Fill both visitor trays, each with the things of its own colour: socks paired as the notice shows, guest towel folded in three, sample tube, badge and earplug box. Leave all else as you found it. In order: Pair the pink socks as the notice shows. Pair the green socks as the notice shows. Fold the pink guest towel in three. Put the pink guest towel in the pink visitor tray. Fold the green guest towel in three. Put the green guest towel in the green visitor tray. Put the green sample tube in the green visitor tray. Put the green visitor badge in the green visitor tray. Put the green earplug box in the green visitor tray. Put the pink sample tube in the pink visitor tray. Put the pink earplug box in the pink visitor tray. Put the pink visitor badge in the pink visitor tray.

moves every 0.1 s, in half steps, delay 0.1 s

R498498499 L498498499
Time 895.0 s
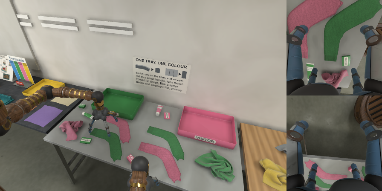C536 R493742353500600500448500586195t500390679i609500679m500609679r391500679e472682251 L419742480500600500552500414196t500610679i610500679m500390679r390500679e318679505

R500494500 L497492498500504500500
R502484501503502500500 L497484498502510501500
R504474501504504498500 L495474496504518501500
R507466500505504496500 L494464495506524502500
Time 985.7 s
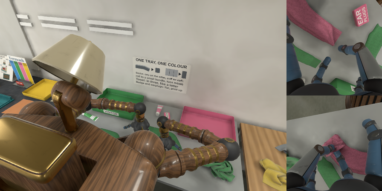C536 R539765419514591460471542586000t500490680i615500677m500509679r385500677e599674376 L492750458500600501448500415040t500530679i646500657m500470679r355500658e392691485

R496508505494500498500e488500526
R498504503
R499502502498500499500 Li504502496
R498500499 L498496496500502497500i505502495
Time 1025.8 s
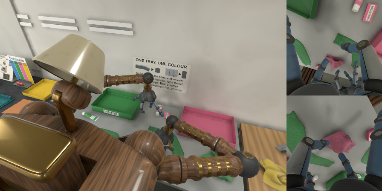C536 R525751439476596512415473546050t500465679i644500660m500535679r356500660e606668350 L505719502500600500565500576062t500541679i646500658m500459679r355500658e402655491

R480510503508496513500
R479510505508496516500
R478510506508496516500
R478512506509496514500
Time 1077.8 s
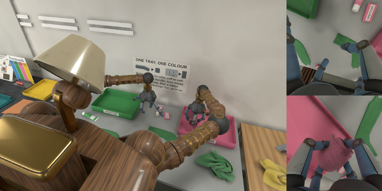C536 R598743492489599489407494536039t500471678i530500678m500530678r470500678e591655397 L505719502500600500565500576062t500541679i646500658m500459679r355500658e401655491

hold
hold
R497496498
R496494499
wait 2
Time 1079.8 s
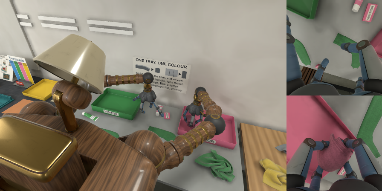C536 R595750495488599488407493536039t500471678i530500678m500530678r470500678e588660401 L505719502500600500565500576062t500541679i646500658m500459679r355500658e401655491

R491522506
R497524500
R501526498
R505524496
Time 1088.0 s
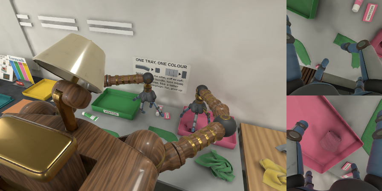C536 R601740494500600500406500535195t500389679i644500659m500609679r358500661e595650390 L505719502500600500565500576062t500541679i646500658m500459679r355500658e401655491

R495496494t500513500m500492499 L497500498500494500500t500495500m500505500
R491496489501498498500t500513500m500489499r499500499 L497500498500488500500m500505500
R490496483500496500500t500510500m500488500 L497502498500482500500t500495500m500505500
R488496479500496500500t500506500m500488500e503496492 L497504498501476498500t500497499m500505498e506506499
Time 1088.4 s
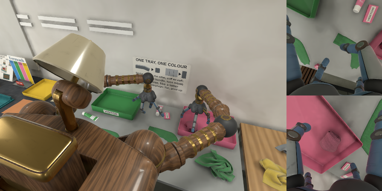C536 R601740493500600500406500535181t500401679i644500660m500601679r355500658e596650389 L505719502500600500562500579054t500537679i646500658m500463679r355500658e401655491

R485496477500494500500t500505500m500487500e504492491 L497504498501472498500t500490496i495500504m500516494r503500502
R486494475500494500500t500505500m500488500 L497504498500470500500t500498499i499500500m500504498r500500499
R486496475500494500500t500506500m500488500 L497504498500470500500t500493497i496500504m500510496r502500502
R486496475500494500500t500507500m500488500 L498504496500470500500t500504503i503500497m500492504r497500497
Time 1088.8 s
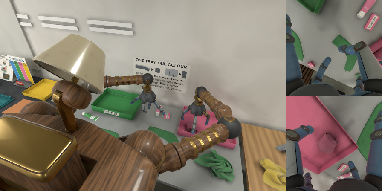C536 R598740488500600500405500531158t500409679i643500660m500587679r354500657e598648384 L505721501500600500544500590036t500529676i643500660m500474675r359500662e401657491

R486496475500494500500t500508500m500488500 L495506496500470500500r497500497
R486494475499494502500t500508500m500488500 L497504498500472500500r495500496e506500499
R486496475499496502500t500508500m500488500 L497504498500472500500i505500496r497500497
R483496475500496500500t500508500m500488500 L497504498500470500500t500501500i505500496m500499500r497500497
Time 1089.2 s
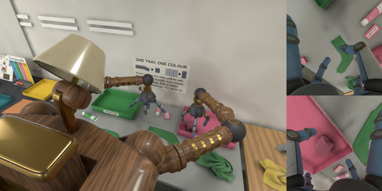C536 R596739482500600500404500526135t500418679i643500660m500573679r354500657e600647379 L505722501500600500522500598046t500533679i641500662m500467679r360500663e401657491

R486496475500494500500t500508500m500488500 L497504498500470500500r495500496
R486494475500494500500t500509500m500488500e504492488 L497504498500470500500i503500497r497500497
R486494475500494500500t500510500m500488500 L497506498501470498500r497500497
R486494475500494500500t500512500m500488500 L497506498501470498500r495500496
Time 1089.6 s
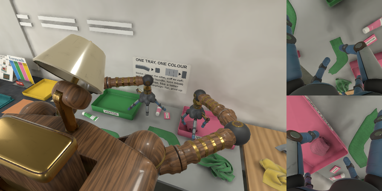C536 R593739477500600501403500523111t500428679i643500660m500559679r354500657e601645375 L505723501500600500498500600048t500534679i645500658m500467679r359500662e401659491

R486496475499494502500t500512500m500488500 L497504498500470500500r497500497
R486496475499494502500t500512500m500488500 L497504498500470500500r497500497
R486498475500494500500t500512500m500488500 L497508498500470500500r495500496e506502499
R484496474500494500500t500512500m500490500 L495508496500472500500r495500496
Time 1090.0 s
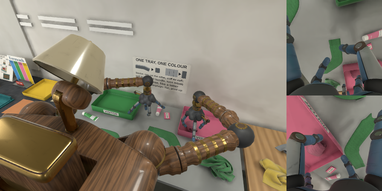C536 R590738472500600500402500518083t500442679i643500660m500545679r354500657e603644370 L505725501500600500475500597048t500534679i646500657m500467679r361500664e401661490

R484496474500494500500t500512500m500495500 L498506496500472500500
R486496475500494500500t500512500m500496500 L498508496500470500500r495500496
R485496477t500512500e501492496 L498508496500470500500r497500497
R485496477498496499500t500505498i502500498m500489496r502500502e501494496 L497508498500470500500
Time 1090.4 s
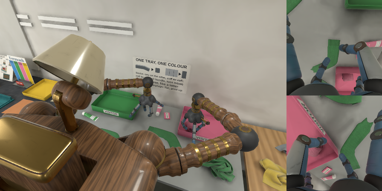C536 R587738467500600501401500513059t500457679i643500660m500536679r354500657e604644365 L505727500500600500453500588048t500534679i646500657m500467679r357500660e401661490

R486494475498494499500t500501500i503500497m500499500r499500500e503500490 L498508499501470498500r497500497
R486496475499494502500t500503499m500497499r500500501e503500490 L500508497501470498500r496500496
R485498477500494500500t500512497i500500499m500488495r505500504 L500506497500470500500
R485498477500494500500t500500501i503500497m500503501r501500500 L500506497500472500500
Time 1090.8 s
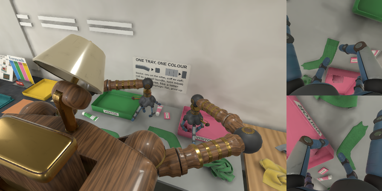C536 R585737461500600500400500509049t500463678i643500661m500532678r354500657e605642361 L505729500500600501434500575048t500534679i646500657m500467679r357500661e401663490

R484500474500494500500t500499502i505500496r498500499 L500508497500472500500r495500496
R483500475500494500500t500495502i505500496 L500508497500470500500
R483502475499494502500i505500496 L500506497500470500500r497500497e507508497
R485502477499494502500 L500506497501470498500
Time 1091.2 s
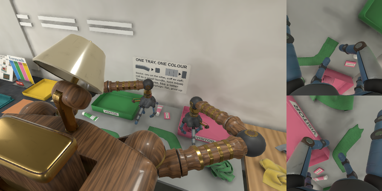C536 R582738456501600501400501505048t500465679i644500659m500533678r355500658e606641357 L506731500500600500418500558048t500534679i646500657m500467679r354500658e402665490

R484504478500494500500 L501508496501470498500
R482504477500494500500 L501510496500470500500e507506497
R484504478500494500500 L502512497500470500500
R484506478500494500500 L505514496500472500500
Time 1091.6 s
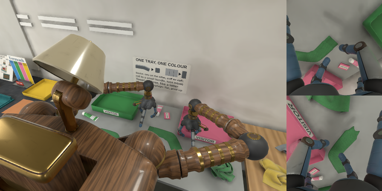C536 R578739452500600501400500500049t500465679i646500658m500534679r354500657e606642354 L506733499500600501407500537048t500534679i646500657m500467679r354500657e402667490

R484508478500494500500e501502496 L505516496498472499500
R482508480500494500500 L505516496500470500500
R482506480500496500500 L505516496501470498500
R482510480500496500500 L505516496501470498500
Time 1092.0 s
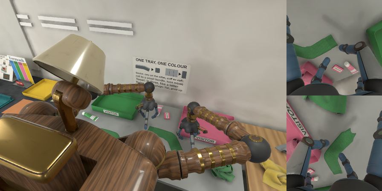C536 R575741447500600501400500495049t500465679i646500658m500534679r354500657e607642351 L508737499500600500401500514048t500534679i646500657m500467679r354500657e404670489

R484510481500494500500 L504516495500470500500
R482510480500494500500 L505516496500470500500e515506496
R481512482500494500500 L505516496500470500500
R481512482498494499500 L504516495500472500500
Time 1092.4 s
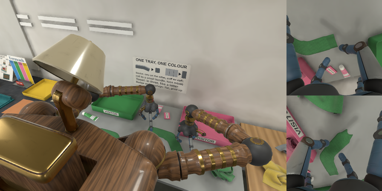C536 R572744443500600501400500491049t500465679i646500658m500534679r354500657e607643349 L510741498500600500400500490048t500534679i646500657m500467679r354500657e406672488

R483510483498494499500 L504518495501472498500
R483510483500496500500 L504516498501470498500
R482512480500496500500 L505514496500470500500
R482512480500494500500e500506500 L506516495500470500500
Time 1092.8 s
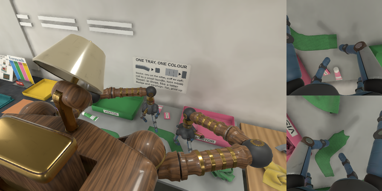C536 R568747439501600500401501487049t500465679i646500658m500534679r354500657e607644347 L511745498500600500405500468048t500534679i646500657m500467679r354500657e407675487

R483512483500494500500e501506498 L506516495501470498500
R483510483500496500500e501506498 L505514496501472498500
R485510484500496500500 L502512497500476500500
R486508485500496500500 L502512497500478500500
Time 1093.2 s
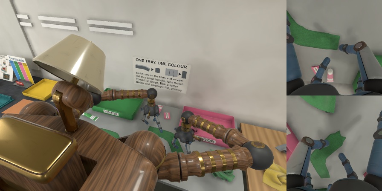C536 R565750435501600501401501483049t500465679i646500658m500534679r354500657e608645346 L513749497500600500415500447048t500534679i646500657m500467679r354500657e409679486

R488506489500496500500 L502510497501484498500
R493502493 L501504498501488498500
R495500496 L498500499
hold
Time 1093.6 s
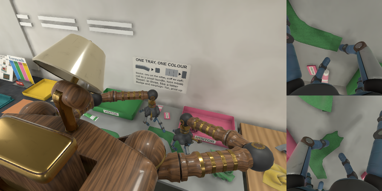C536 R563751433501600501402501481049t500465679i646500658m500534679r354500657e608646345 L514751497500600501424500436048t500534679i646500657m500467679r354500657e410681485

hold
hold
R497506500 L498508499
R496516502 L498518499e507504497
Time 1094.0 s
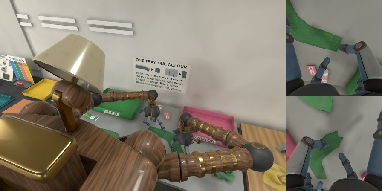C536 R563752433501600501402501481049t500465679i646500658m500534679r354500657e608646345 L514752497500600501424501435048t500534679i646500657m500467679r354500657e410681485

R496530505 L497530498
R496538505499500502500 L497538498498500499500
R496542505 L497542498
R496542505e498528520 L498542499500500500500e505514494
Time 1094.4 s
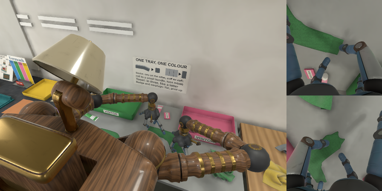C536 R563759434500600500402500481049t500465679i646500658m500534679r354500657e608651347 L514759496500600500424500435048t500534679i646500657m500467679r354500657e410684484

R496542502 L497542498e510518493
R497538500 L497540498e510524490
R497530500 L497530498e509518491
R497518500 L498516499
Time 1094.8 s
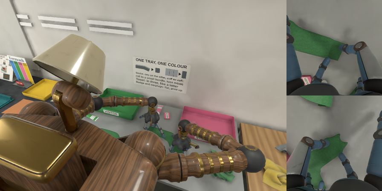C536 R563769435499600500402499480049t500465679i646500658m500534679r354500657e607657350 L514769496500600500424500435048t500534679i646500657m500467679r354500657e411688483

L498506499
hold
hold
R498498499
hold
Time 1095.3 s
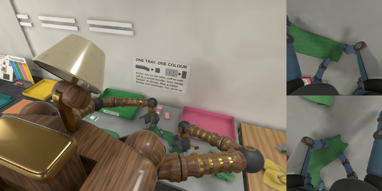C536 R563770435500600500402500481049t500465679i646500658m500534679r354500657e607658350 L514770496500600500424500435048t500534679i646500657m500467679r354500657e411689482

hold
hold
R498500499
hold
R498498499
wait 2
L497500498
R498502499 L497502498
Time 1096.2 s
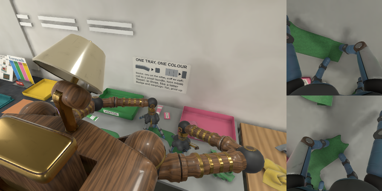C536 R563771435500600500402500481049t500465679i646500658m500534679r354500657e607659350 L514770496500600500424500435048t500534679i646500657m500467679r354500657e411689482

L498504499
R497502498 L498504499
R497504498 L498504499
R498504499 L497504498
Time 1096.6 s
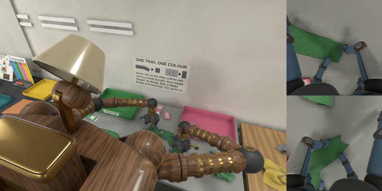C536 R563771435500600500402500481049t500465678i646500658m500534679r354500657e607659350 L514771496500600500424500435048t500534679i646500657m500467679r354500657e411690482

Rm500502501 L497504498
hold
Rt500499501m501503501 L498504499
Lm500499501
hold
Lm500498501
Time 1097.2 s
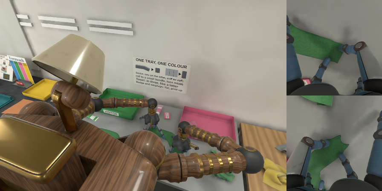C536 R563771435500600500402500481048t500466679i646500658m500534679r354500657e607659350 L514772496500600500424500435047t500533679i646500657m500467679r354500657e411690482

Lt500501501
Rm501503502
Rt500498502
Rm501504502
Lt500502501m500497501
hold
Rt500501500m500501501 Lt500499501m500500501
Rt500506500m500496500 Lt500495500m500504500
R497504498m500495500
R497502498t500505500m500495500 L497504500t500494500m500505500
Rt500505500m500496500 L496502499t500495500m500504500
Rt500505500m500496500 Lt500496500m500504500
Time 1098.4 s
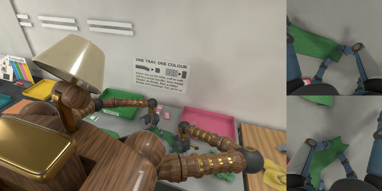C536 R563771435500600500402500481037t500473679i646500658m500530679r354500657e607659350 L514772496500600500424500435037t500528679i646500657m500471678r354500657e411690482

Rt500505500m500496500 Lt500495500m500504500
Rt500504500m500496500 L498502499m500504501
Rt500504500m500496500 Lt500496501
R498502499t500504500m500496500 Lt500501501m500504501
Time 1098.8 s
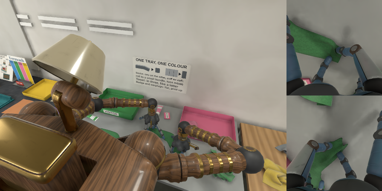C536 R563771435500600500402500481027t500479678i646500658m500525678r354500657e607659350 L514772496500600500424500435026t500521678i646500657m500476678r354500657e411690482

Rt500504501m500496501 L497504498t500502500m500504500
Rt500504501m500496501 Lm500505500
R497504500t500504501m500496501 Lm500504500
Rt500505500m500495500 Lm500504501
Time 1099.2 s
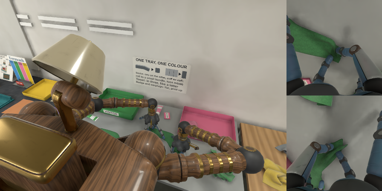C536 R563771435500600500402500481016t500484679i646500658m500520679r354500657e607659350 L514772496500600500424500435020t500521678i646500657m500482678r354500657e411690482

R497502498t500505500m500495500 Lm500503501
Rt500504500m500496500 Lm500503501
Rt500504500m500496500 Lm500504501
R498504499t500504500m500496500 Lm500504501
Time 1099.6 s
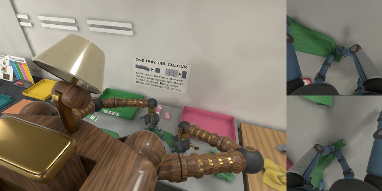C536 R563771435500600500402500481003t500491679i646500658m500514678r354500657e607659350 L514772496500600500424500435015t500521678i646500657m500487678r354500657e411690482

Rt500504500m500496500 Lm500504501
R498502499t500502499m500497498 Lm500504501
Rt500508495i497500503m500488493r504500504 Lm500505503
Rt500514491i493500506m500480488r508500506 Lm500505502
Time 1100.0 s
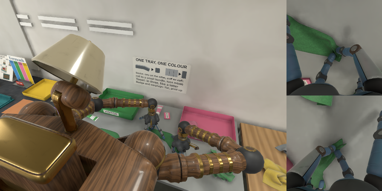C536 R563771435500600500402500480001t500493680i646500658m500513680r354500657e607659350 L514772496500600500424500435008t500521678i646500657m500494678r354500657e411690482

Rt500516490i493500506m500477486 Lt500498499i499500501m500503499r501500501
Ri492500506r508500506 Lt500492497i495500504m500508493r505500505
Ri492500506r508500506 L496504499t500487494i493500506m500514488r507500506
Ri492500506r508500505 Lt500487493i492500506m500516487r508500506
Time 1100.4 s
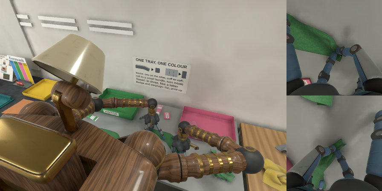C536 R563771435500600500402500480000t500493679i639500664m500513679r362500664e607659350 L514772496500600500424500435000t500520678i645500658m500500678r355500658e411690482

Ri492500505r508500505 Li492500506m500517489r508500506
Ri492500505r508500505 L498502499i492500506r508500506
Ri492500505r508500505 Lt500489494i492500505r508500505
Ri492500505r508500505 Li492500505m500517488r508500505
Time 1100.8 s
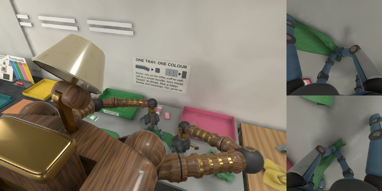C536 R563771435500600500402500480000t500493679i629500671m500513679r371500670e607659350 L514772496500600500424500435000t500519677i635500666m500499677r364500666e411690482

Ri493500504r509500504 Li492500505r508500505
Ri496500502r508500504 L497504498i492500505r508500505
Li492500505m500516489r508500505
Ri498500500 Li491500504r508500504
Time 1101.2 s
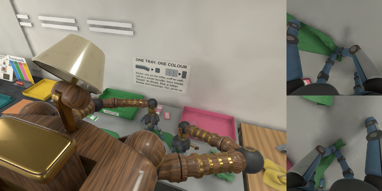C536 R563771435500600500402500480000t500493679i621500675m500513679r382500676e607659350 L514772496500600500424500435000t500519677i626500672m500500677r374500672e411690482

R498504499i498500501 Li493500504r506500503
Ri497500501 Li494500503r504500502
Ri496500501 Lr504500502
R497502498i497500501 Lr503500501
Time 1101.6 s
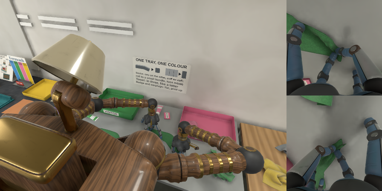C536 R563771435500600500402500480000t500493679i619500676m500513679r384500677e607659350 L514772496500600500424500435000t500519677i617500676m500500677r382500676e411690482

hold
hold
L497502500
hold
hold
R498504499
L497504498
R498502499
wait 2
R497492498 L498494499
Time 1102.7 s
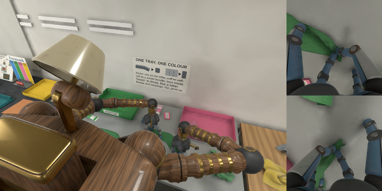C536 R563771435500600500402500480000t500493679i616500677m500513679r384500677e607659350 L514772496500600500424500435000t500519677i616500677m500500677r385500677e411690482

R496482499 L498482499
R497468500 L497466498
R497456500 L497456498
R497450500 L497450498
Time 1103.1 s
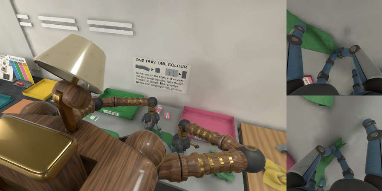C536 R563766435500600500402500481000t500493679i616500677m500513679r384500677e607657350 L514767496500600500424500435000t500519677i616500677m500500677r385500677e410689482

R496450499 L498448499
R497448500 L498446499e507472507
R497450500e499466504 L498448499e509468509
R497448500 L500448497
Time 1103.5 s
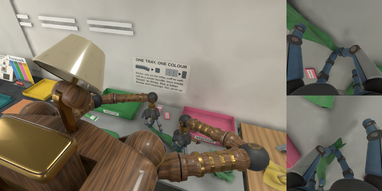C536 R563755436500600500402500481000t500493679i616500677m500513679r384500677e608651348 L514756496500600500424500435000t500519677i616500677m500500677r385500677e410684484

R494448501 L498448496
R496448499 L498446499
R497450500 L498448499
R497456500 L500454497
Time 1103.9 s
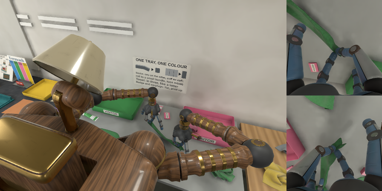C536 R562744436500600500402500481000t500493679i616500677m500513679r384500677e607643347 L514744496500600500424500435000t500519677i616500677m500500677r385500677e410678486

R496462499e498476506 L500460497e512476504
R497470500498498499500 L497470498
R497478500 L497480498
R497490500500500500500 L498490499
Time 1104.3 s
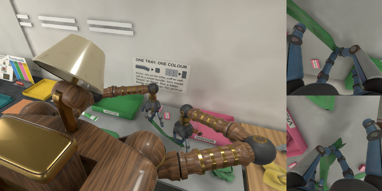C536 R562736436500600500402500480000t500493679i616500677m500513679r384500677e607637347 L515737496500600500424500435000t500519677i616500677m500500677r385500677e410673487

hold
L498498499
R497498498
hold
